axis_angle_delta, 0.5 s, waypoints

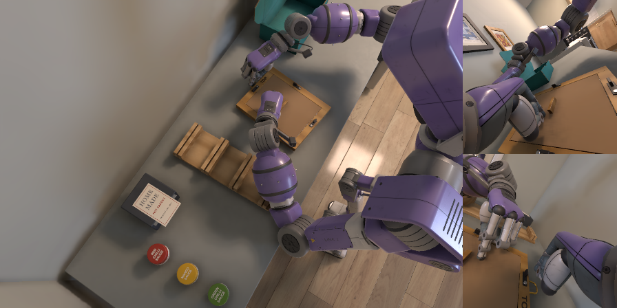R 601 -70 873, 18 38 -91, 39 82 42, 0, tips 21 44 80, 17 47 124, 6 44 74, -10 40 66. L 497 -41 850, 14 -40 -91, -30 85 -42, 0, tips 21 -44 81, 17 -47 124, 6 -43 74, -10 -40 66. Base. Camera 336 469 1806, 19 -29 -94, -86 -51 -2

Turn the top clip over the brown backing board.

right position: 0.0 0.0 0.0; thumb: 0.1 0.1 0.0; index: 0.0 0.2 0.0; middle: 0.0 0.0 0.0; ring: 0.0 0.0 0.0
left position: 0.4 0.2 0.0; rotation: -0.07 -0.97 0.22 0.9; thumb: 0.1 0.0 -0.1; index: 0.0 -0.2 0.1; middle: 0.0 0.0 0.0; ring: 0.0 0.0 0.0
base: 0.0 0.0 0.0
